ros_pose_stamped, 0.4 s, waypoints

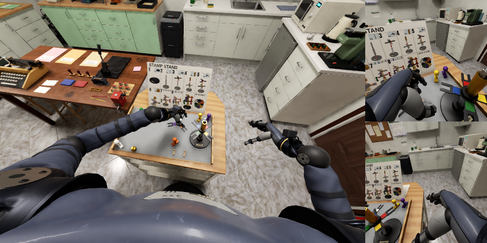R 424 -262 211, 21 63 -75, 95 -31 0, 96, tips 15 -12 123, 21 106 124, 4 106 125, -13 107 122, -28 104 102. L 497 53 137, -6 -53 -84, -100 9 1, 36, tips 15 -12 124, 15 -82 126, 7 -44 74, -10 -40 66, -21 -39 60. Base. Head 8 57. Camera 119 10 716, 54 7 -84, 14 -99 0
right_pose: {position: {x: 0.4244, y: -0.2618, z: 0.2110}, orientation: {x: -0.755, y: -0.550, z: -0.289, w: 0.209}}
right_gripper: {position: 0.0960}
right_thumb: {thumb_x: 0.0150, thumb_y: -0.0121, thumb_z: 0.1231}
right_index: {index_x: 0.0211, index_y: 0.1057, index_z: 0.1242}
right_middle: {middle_x: 0.0040, middle_y: 0.1063, middle_z: 0.1253}
right_ring: {ring_x: -0.0125, ring_y: 0.1067, ring_z: 0.1216}
right_little: {little_x: -0.0282, little_y: 0.1044, little_z: 0.1022}
left_pose: {position: {x: 0.4975, y: 0.0529, z: 0.1372}, orientation: {x: 0.648, y: -0.708, z: 0.184, w: 0.211}}
left_gripper: {position: 0.0357}
left_thumb: {thumb_x: 0.0151, thumb_y: -0.0120, thumb_z: 0.1244}
left_index: {index_x: 0.0147, index_y: -0.0816, index_z: 0.1258}
left_middle: {middle_x: 0.0065, middle_y: -0.0438, middle_z: 0.0741}
left_ring: {ring_x: -0.0102, ring_y: -0.0405, ring_z: 0.0661}
left_little: {little_x: -0.0211, little_y: -0.0391, little_z: 0.0599}
base: {forward: 0.0000, left: 0.0000, turn_left: 0.000}
head: {pan: 0.139, tilt: 0.998}

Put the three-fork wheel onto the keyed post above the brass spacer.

right_pose: {position: {x: 0.4245, y: -0.2621, z: 0.2108}, orientation: {x: -0.755, y: -0.550, z: -0.289, w: 0.209}}
right_thumb: {thumb_x: 0.0149, thumb_y: -0.0120, thumb_z: 0.1231}
left_pose: {position: {x: 0.5541, y: 0.1002, z: 0.0652}, orientation: {x: 0.460, y: -0.846, z: 0.127, w: 0.238}}
left_gripper: {position: 0.0359}
left_thumb: {thumb_x: 0.0144, thumb_y: -0.0117, thumb_z: 0.1244}
left_index: {index_x: 0.0148, index_y: -0.0818, index_z: 0.1258}
left_middle: {middle_x: 0.0066, middle_y: -0.0437, middle_z: 0.0734}
left_ring: {ring_x: -0.0102, ring_y: -0.0405, ring_z: 0.0662}
left_little: {little_x: -0.0216, little_y: -0.0390, little_z: 0.0593}
